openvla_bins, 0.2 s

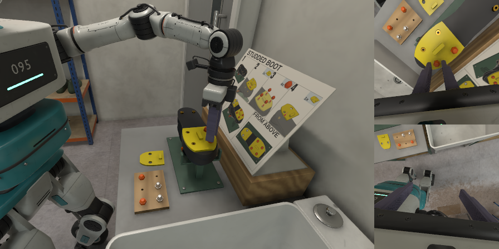R -298 -45 201, -6 84 54, -12 53 -84, 128. L 74 29 600, -6 84 54, 38 -48 79, 27. Base. Camera 536, 6 -84 -54

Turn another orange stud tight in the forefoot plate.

128 128 128 128 128 128 255 128 129 129 132 60 85 54 128 128 128
